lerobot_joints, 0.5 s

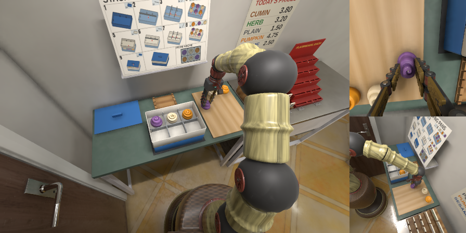R joints 5 20 27 80 5 54 -22, 655 -31 55, -1 7 -100, -25 97 7, 36. Torso joints 60. Base. Camera 50 189 771, 57 -2 -82, -3 -100 0
{"j1.pos": 4.6, "j2.pos": 20.5, "j3.pos": 26.9, "j4.pos": 79.8, "j5.pos": 4.8, "j6.pos": 53.7, "j7.pos": -22.1, "grip.pos": 27, "t1.pos": 59.9, "forward.pos": 0.0, "left.pos": 0.0, "turn_left.pos": 0.0}

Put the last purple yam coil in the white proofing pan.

{"j1.pos": 4.0, "j2.pos": 14.7, "j3.pos": 24.0, "j4.pos": 81.4, "j5.pos": 4.4, "j6.pos": 60.4, "j7.pos": -17.5, "grip.pos": 26, "t1.pos": 60.0, "forward.pos": 0.0, "left.pos": 0.0, "turn_left.pos": 0.0}
